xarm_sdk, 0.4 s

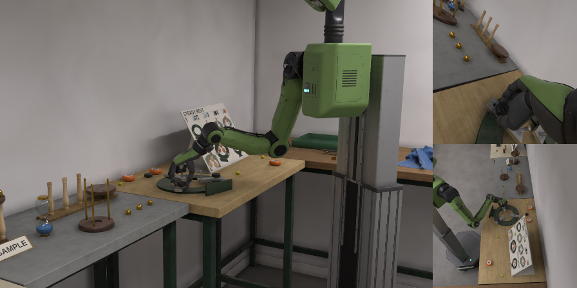R 477 -323 38, 2 -10 -100, 91 -40 5, 26, tips 15 28 124, 24 69 125, 6 68 125, -10 40 62. Base. Camera 1032 1471 537, -35 -92 -18, -93 36 1
arm.set_servo_cartesian([476.7, -322.8, 38.3, 176.9, 4.8, 65.9])
arm.set_gripper_position(227)
arm.move_thumb(14.9, 27.7, 124.3)
arm.move_index(24.5, 68.5, 125.4)
arm.move_middle(6.0, 68.3, 125.1)
arm.move_ring(-10.0, 40.3, 61.9)
base.move(0.0, 0.0, 0.0)

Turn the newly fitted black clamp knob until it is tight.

arm.set_servo_cartesian([476.8, -323.0, 38.4, 177.8, 3.2, 62.7])
arm.set_gripper_position(97)
arm.move_thumb(18.1, 57.3, 112.5)
arm.move_index(21.9, 50.7, 120.4)
arm.move_middle(5.8, 52.3, 119.1)
arm.move_ring(-10.0, 41.3, 57.9)
